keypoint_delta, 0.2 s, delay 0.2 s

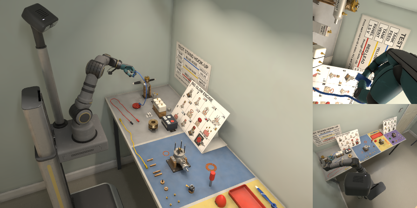R -130 815 1516, 65 52 -55, 65 -1 76, 1, tips 14 29 90, 15 47 92, 6 38 52. Base. Camera 1108, 1 57 82, 100 -2 0

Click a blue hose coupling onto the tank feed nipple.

R568565477525482512517482507t502514492i504484488m500500499 B500500500
